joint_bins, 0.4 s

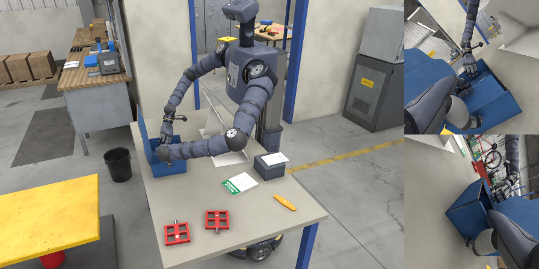R joints 43 46 -80 94 84 -19 -68, 496 -103 841, 44 14 -89, 0 99 16, 5, tips 17 38 123, 20 58 125, 4 58 124, -13 59 121, -28 61 109. L joints 53 42 -74 74 127 -57 -89, 513 127 903, -2 -33 -94, 5 94 -33, 61, tips 15 -9 124, 21 -86 125, 4 -85 125, -12 -85 121, -27 -84 111. Torso joints 799. Base. Camera 634 1272 1720, -22 -83 -51, -96 28 -5

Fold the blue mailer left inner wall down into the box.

128 128 128 128 129 128 127 1 128 128 128 128 128 128 128 128 128 128 128 128 128 128 128 120 120 131 115 129 127 117 163 128 128 128 128 129 128 128 128 128 128 128 128 128 128 128 128 128 128 128
